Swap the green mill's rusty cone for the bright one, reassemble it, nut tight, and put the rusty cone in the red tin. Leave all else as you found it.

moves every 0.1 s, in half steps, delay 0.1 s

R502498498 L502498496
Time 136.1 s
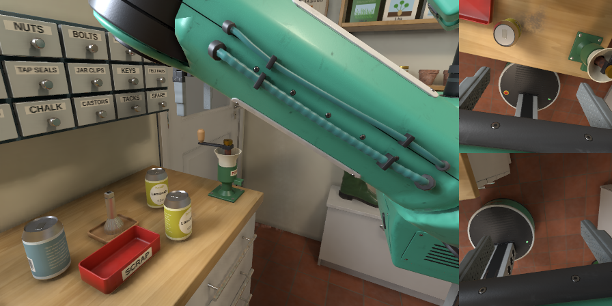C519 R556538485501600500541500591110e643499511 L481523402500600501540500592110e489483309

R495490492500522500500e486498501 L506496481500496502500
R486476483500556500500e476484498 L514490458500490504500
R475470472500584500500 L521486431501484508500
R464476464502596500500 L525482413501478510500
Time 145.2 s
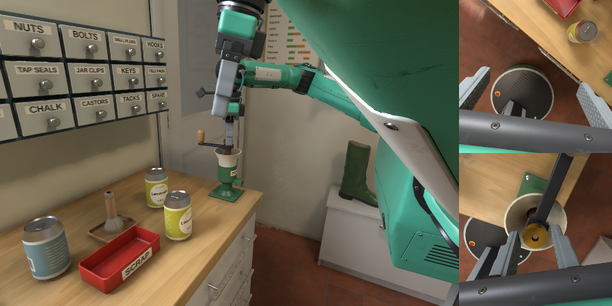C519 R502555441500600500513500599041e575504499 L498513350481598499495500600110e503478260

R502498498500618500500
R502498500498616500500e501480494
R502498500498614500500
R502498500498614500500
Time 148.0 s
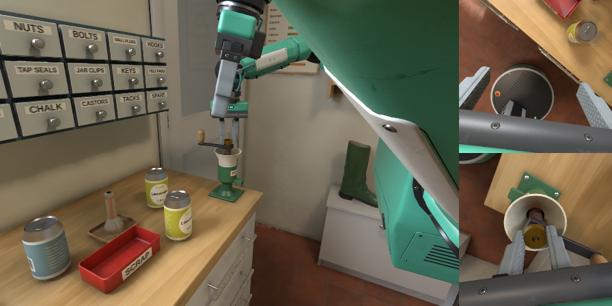C519 R501555441500600500408500460027e579478488 L497513351481598499495500600110e503478260

R504498500500384500500e492534521
R504498500500384500500
R504498500500384500500
R504498500500384502500e493532515
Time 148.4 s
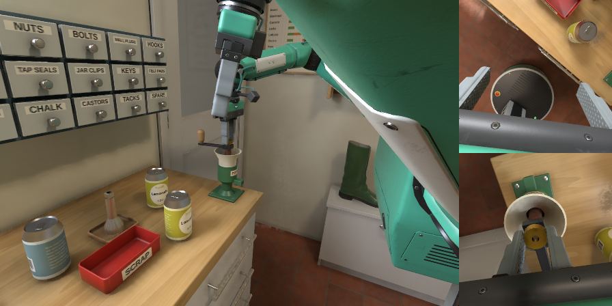C519 R501555441500600500468500405027e578485492 L497513350481598499495500600110e503478260

R504498500500382502500
R504498500502382500500
R504498500502384500500e491530511
R504498500500386500500
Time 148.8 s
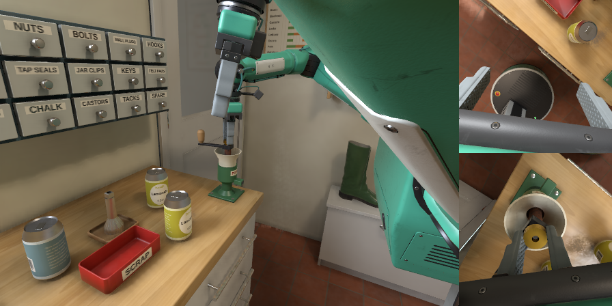C519 R501555441500600500550500413027e577491495 L497513350481598499495500600110e503478260

R504498500500384500500e493526509
R506498499500384502500
R504498500500386502500
R506498499502386500500e492522505
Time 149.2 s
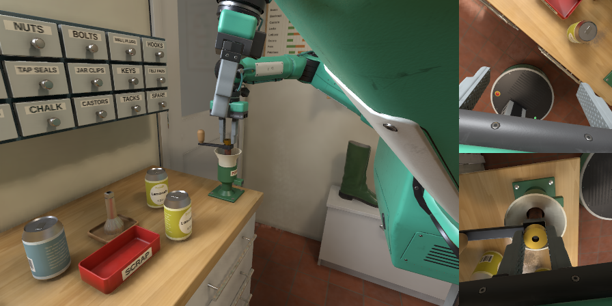C519 R501555441500600500598500478027e576496497 L497513350481598499495500600110e503478260

R504498500502384502500
R504498500500384502500
R506498499500384500500e494520505
R506498499500384500500
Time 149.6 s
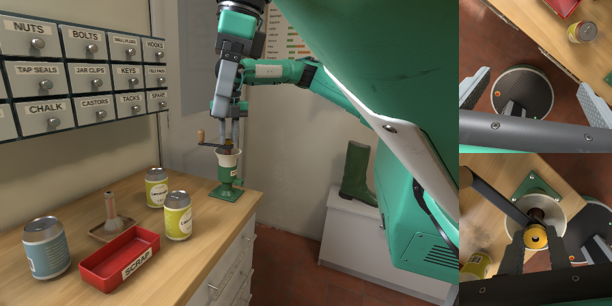C519 R501555441500600500581500558027e575501498 L497513350481598499495500600110e503478260

R506498499500384500500
R506498499500386500500e494518503
R506498499500386500500
R506498499502394500500
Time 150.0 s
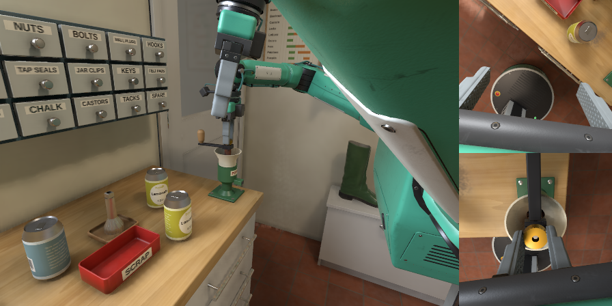C519 R501555441500600500511500599027e574504499 L497513350481598499495500600110e503478260

R506498499500432500500
R506498499500474500500
hold
hold
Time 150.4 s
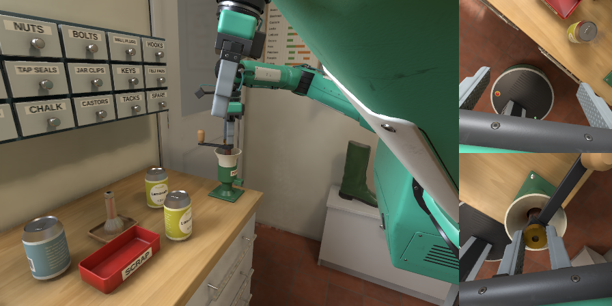C519 R501555441500600500471500596027e574506499 L497513350481598499495500600110e503478260

R506498499500546500514
R506498499500594500500e502484496
R504498500500616500500
R502498500500616500500
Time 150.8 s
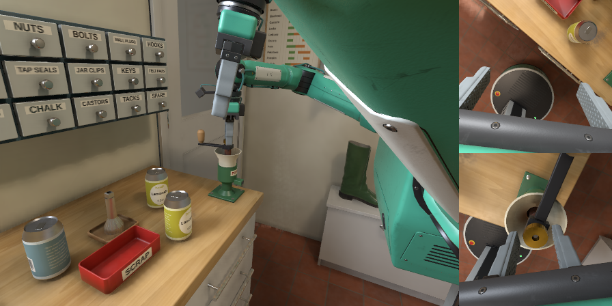C519 R502555441500600500513500599041e575504499 L498513351481598499495500600110e503478260

R500500498500614500500e501480494
R500500500498616500500
R502498500498614500500
R504498500498616500500e503478494
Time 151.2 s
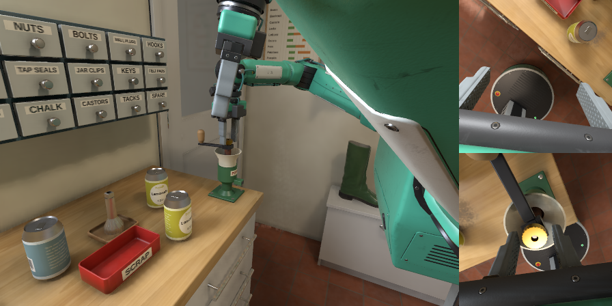C519 R501555441500600500582500557041e575500498 L497513350481598499495500600110e503478260

R504498500500616500500
R502496500500614500500
R502498498500616500500e501478490
R502498500500614500500
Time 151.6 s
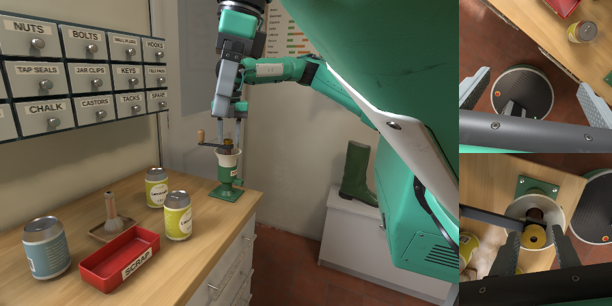C519 R502555441500600500597500477041e576495496 L497513350481598499495500600110e503478260

R502498500500614500500
R502498500498616500500e503476490
R502498500500616502500
R502498500500614500500
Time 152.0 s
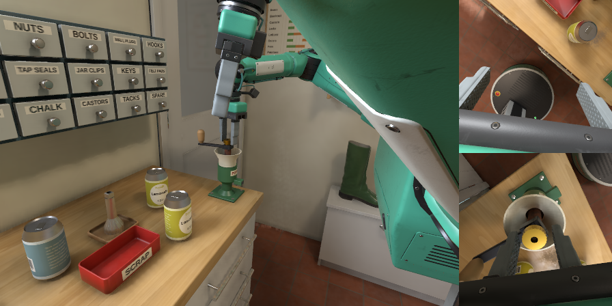C519 R502555441500600500548500412041e577489494 L497513351481598499495500600110e503478260

R502498500500614500500e503474486
R502498500500616500500
R502498500500614500500
R502498500500614500500e502470484
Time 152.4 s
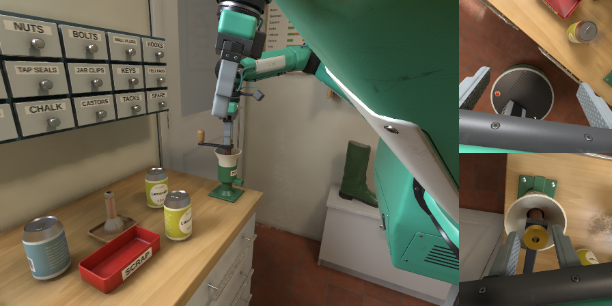C519 R502555441500600500467500406041e578484491 L497513350481598499495500600110e503478260

R502498500500616500500
R502498500500616502500
R504498500500616500500e503466476
R504498500498616500500
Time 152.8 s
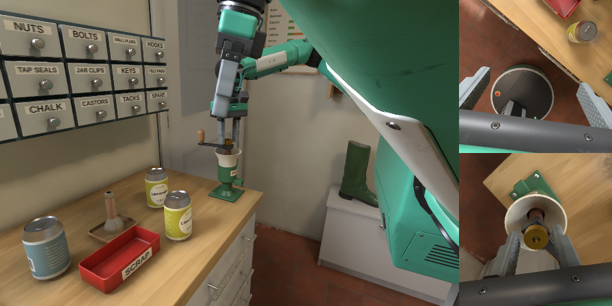C519 R501555441500600500408500462041e580476487 L497513350481598499495500600110e503478260

R502498500500612500500
R502498500500600500460
R502498500500520500500
R502498500500436500500e495520515
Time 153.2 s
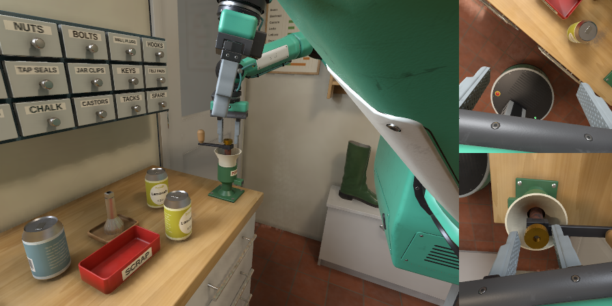C519 R501555441500600500405500532028e580471483 L497513350481598499495500600110e503478260

R504498500500394500500
R504498500500384500500
R504498500500384500500
R504498500500384500500e492534521
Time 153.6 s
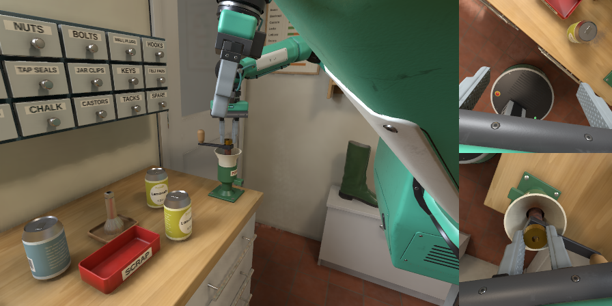C519 R501555441500600500409500460027e579479488 L497513350481598499495500600110e503478260

R506498499500384500500
R506498499502384500500
R506498499502384500500
R506498499500384500500e491530513
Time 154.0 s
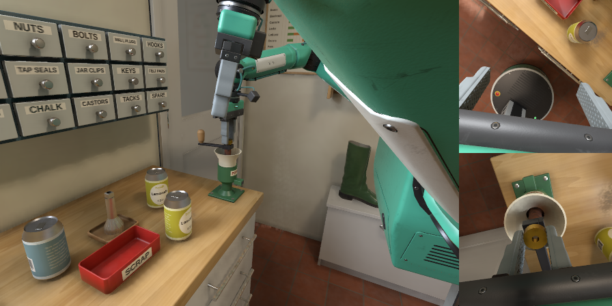C519 R501555441500600500469500405027e578486492 L497513350481598499495500600110e503478260

R506498499500384500500
R506498499502384500500
R506498499502384500500e491528509
R506498499500386500500
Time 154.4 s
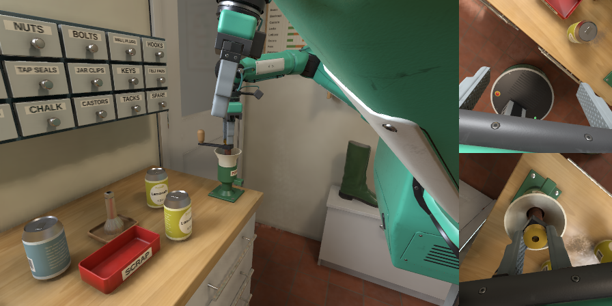C519 R501555441500600500549500413027e577491495 L497513350481598499495500600110e503478260

R506498499500384500500
R506498499502384500500e493524507
R506498499502384500500
R506498499500384500500
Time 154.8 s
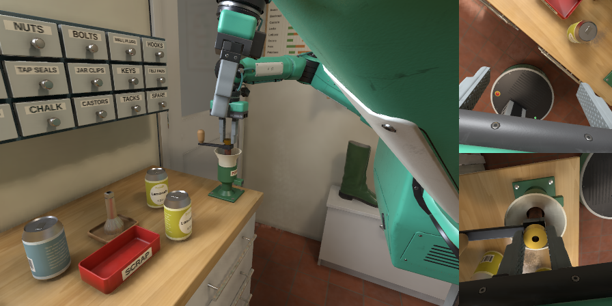C519 R501555441500600500598500478027e576496496 L497513350481598499495500600110e503478260

R506498499500384500500e495524507
R504498500500386500500
R504498500500382500500
R504498500500384500500e494520505
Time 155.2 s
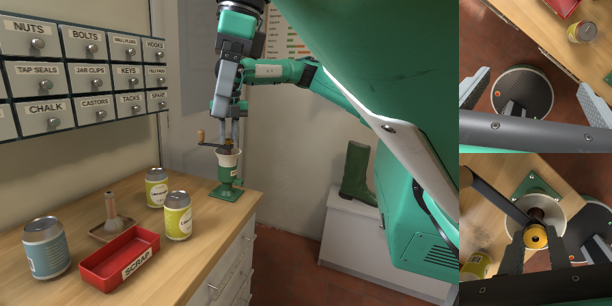C519 R501555441500600500582500558027e575501498 L497513350481598499495500600110e503478260

R504498500500384500500
R504498500500386502500
R504498500500386502500e494520503
R504498500500394500500
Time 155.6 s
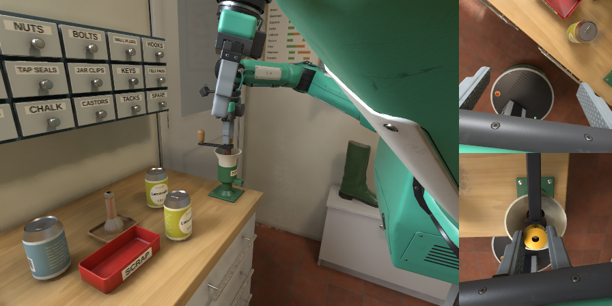C519 R501555441500600500512500599027e574505499 L497513350481598499495500600110e503478260

R504498500500432500500
R504498500500474500500
hold
hold
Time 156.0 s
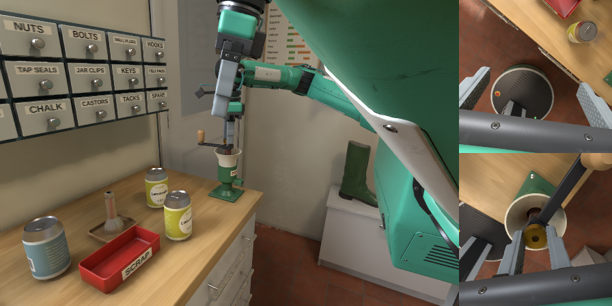C519 R501555441500600500471500596027e574506499 L497513350481598499495500600110e503478260

R504498500500546500514
R504498500500594500500e502484496
R504498500500616500500
R504498498500614500500
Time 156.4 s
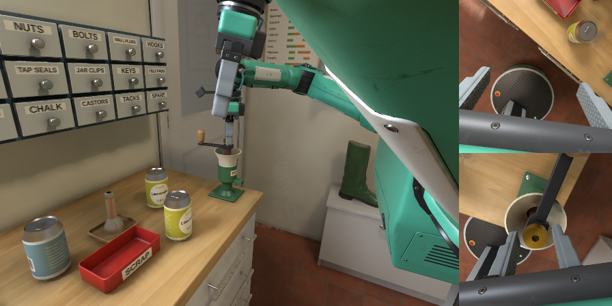C519 R502554441500600500514500599041e574504498 L498513351481598499495500600110e503478260

R502498498500614500500e502484496
R502498500498614500500
R502498500498616500500e503478494
R502498500500616500500
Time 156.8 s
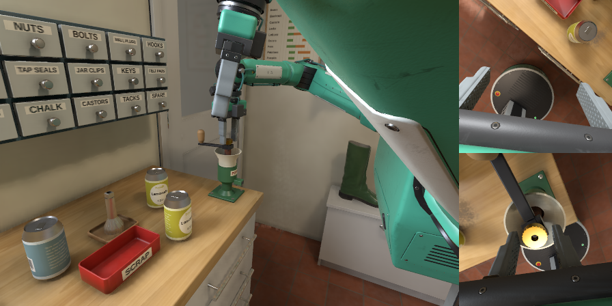C519 R502555441500600500583500556041e575500498 L497513350481598499495500600110e503478260

R502498500500614500500
R502498500500616500500e503478494
R502498500498614500500
R502496500500616500500
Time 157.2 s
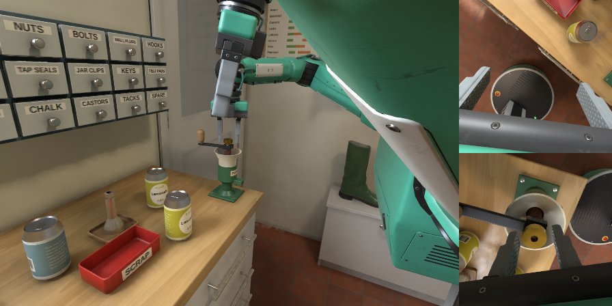C519 R502554441500600500597500477041e576495496 L497513351481598499495500600110e503478260

R502498500500614500500e503476490
R502498500500614500500
R502498500500614502500
R504498500500616500500e503474488
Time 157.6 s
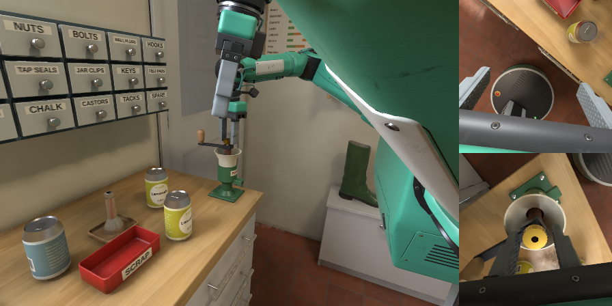C519 R501554441500600500548500412041e577490494 L497513350481598499495500600110e503478260

R504498500500614500500
R502498500500616500500
R502500500500614502500e502472484
R502498500500616500500
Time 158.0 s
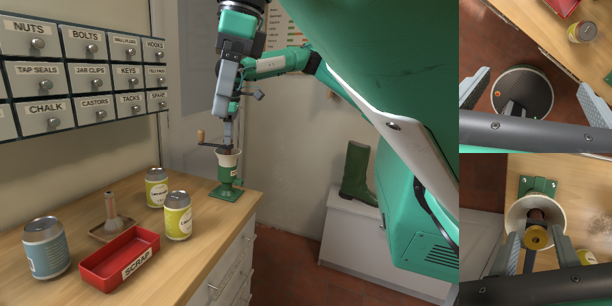C519 R502554441500600500467500405041e578484491 L497513350481598499495500600110e503478260

R502496500498616500500
R502498500500616500500e502468478
R502500500500614500500
R502498500500614500500
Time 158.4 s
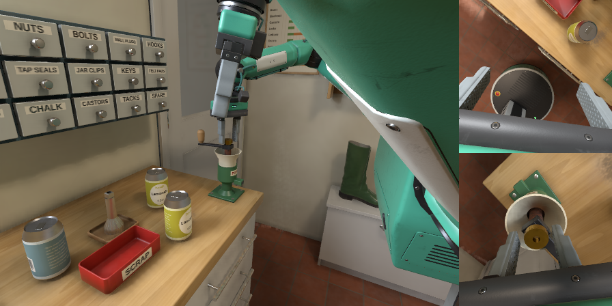C519 R502555441500600500408500462041e579477487 L497513351481598499495500600110e503478260

R502498500500614500500
R502498500500598500460e501468472
R502498500500522500500
R502496500500436500500
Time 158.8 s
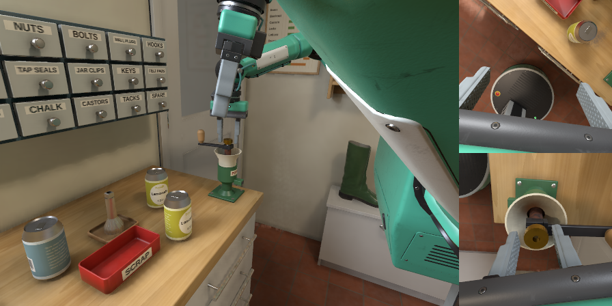C519 R501555441500600500405500532029e580472483 L497513350481598499495500600110e503478260

R504498500500392500500
R504498500500382500500e493538527
R506498497500382500500
R506496497500382500500
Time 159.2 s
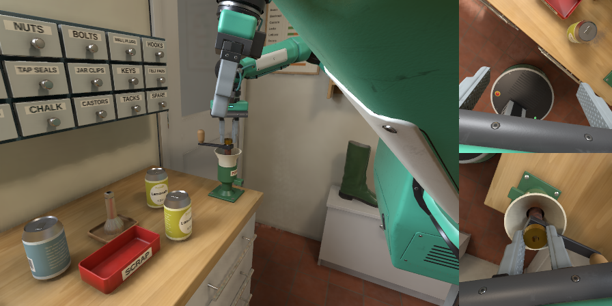C519 R501555441500600500408500460027e579479488 L497513351481598499495500600110e503478260

R506496497500384500500e492536521
R506496499500384500500
R506496499500384500500e491532515
R506496499500384500500
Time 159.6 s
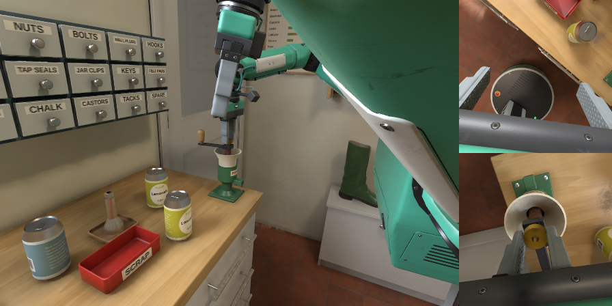C519 R501555441500600500469500405027e578486492 L497513350481598499495500600110e503478260

R506496499500384500500
R506496499500384500500e491528511
R506496499502384500500
R506496499502386500500
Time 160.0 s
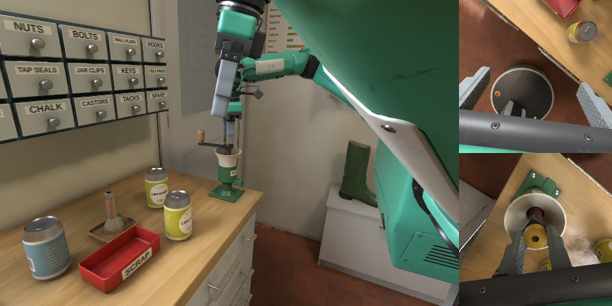C519 R501554441500600500549500413027e577491495 L497513350481598499495500600110e503477260

R506496499502382500500e491528507
R506496499502382500500
R506496499502382500500e492524505
R506496499500382500500
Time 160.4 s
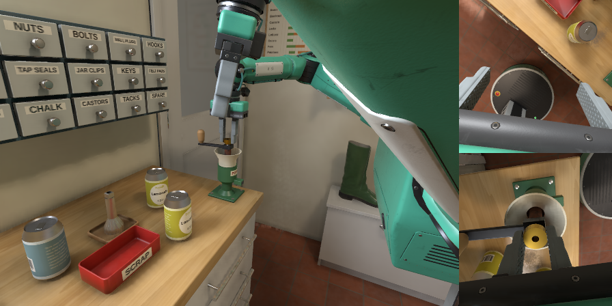C519 R501554441500600500598500478027e576497497 L497513350481598499495500600110e503478260

R506496499500384500500e492522505
R504496500500384500500
R504496500500384500500
R504494500500384500500e494522505
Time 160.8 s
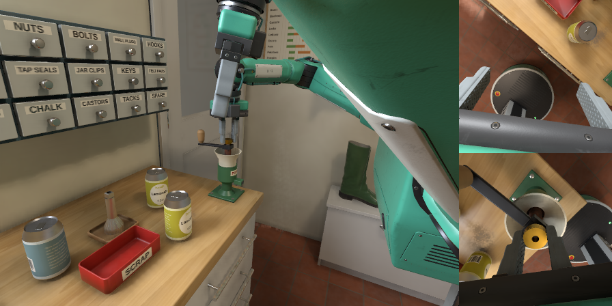C519 R501554441500600500582500558027e575502498 L497513351481598499495500600110e503478260

R504492500500384502500
R504492500500384502500e496514502
R504490500500386502500e494514501
R504488500500394502500e494514501
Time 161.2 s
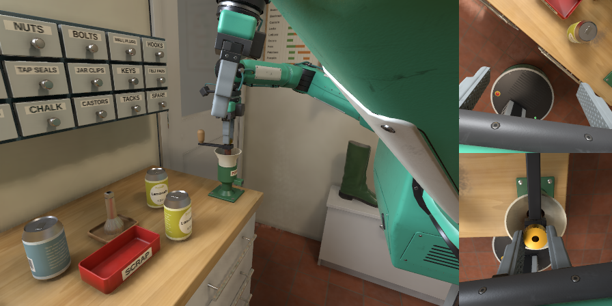C519 R501554441500600500511500599027e574505499 L497513351481598499495500600110e503478260

R504488500500432500500
hold
hold
hold
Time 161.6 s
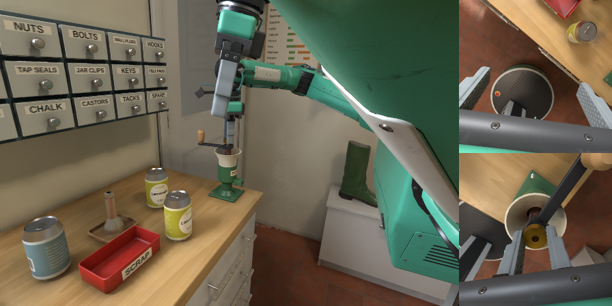C519 R501554441500600500471500596027e574506499 L497513351481598499495500600110e503478260

R504490498500546500513
R504490498500592500500
R504490500500614500500e501478494
R502500500500616500500e503476494
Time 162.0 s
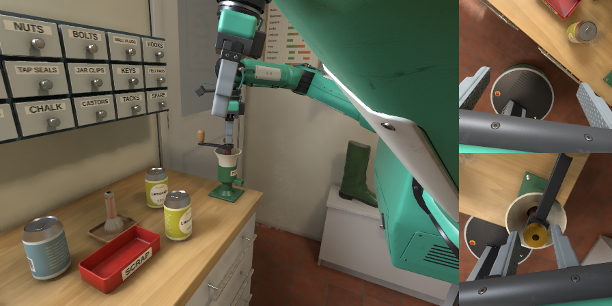C519 R502553441500600500513500599040e574504498 L498513350481598499495500600110e503478260

R502502500500614500500
R502502500498616500500
R502500500498614500500
R504500500500616500500e501480494
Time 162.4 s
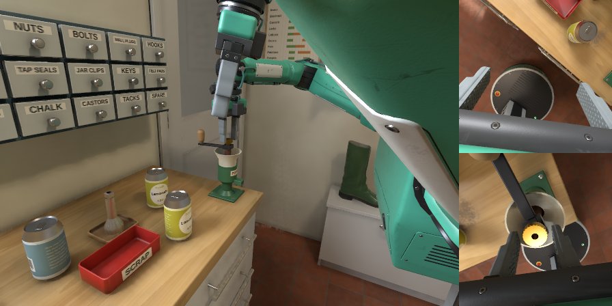C519 R501553441500600500583500556040e575500498 L497513350481598499495500600110e503478260

R502498500500614500500
R502498500500614500500e503476492
R502500500498614500500
R502498500498616500500
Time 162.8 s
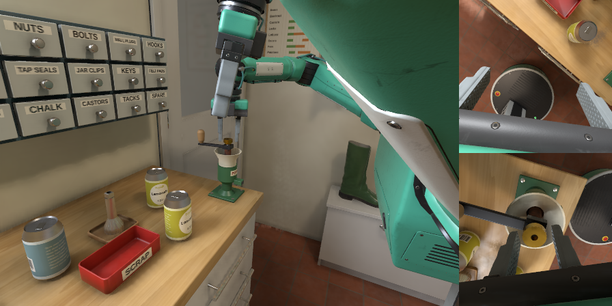C519 R502554441500600500597500477040e576495496 L497513350481598499495500600110e503478260

R502500500500614500500e503476490
R502498500500616500500
R502498500500616500500
R504498500500616500500e503474488
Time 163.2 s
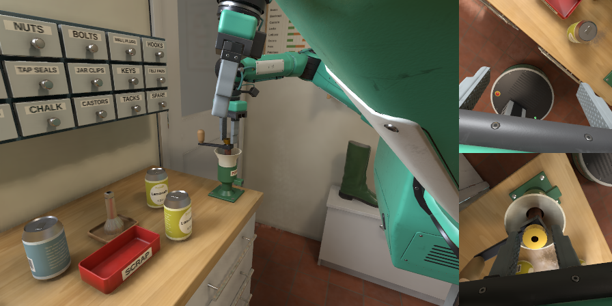C519 R501554441500600500548500412040e577490494 L497513350481598499495500600110e503478260

R504500500500616500500
R502498500500616502500
R502498500500614502500e502470484
R502498500500614500500
